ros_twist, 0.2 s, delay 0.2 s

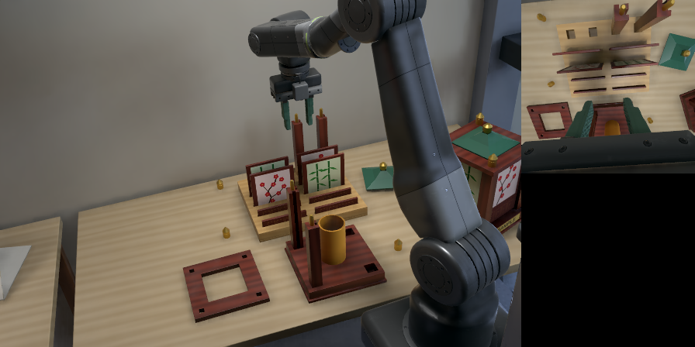R 587 79 272, 0 0 -100, -6 -100 0, 44. Camera -479 452 899, 80 -20 -56, -31 -95 -10

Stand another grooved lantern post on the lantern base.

twist: {linear: {x: 0.222, y: -0.070, z: -0.039}, angular: {x: 0.00, y: 0.02, z: 0.00}}
gripper: {position: 0.044}
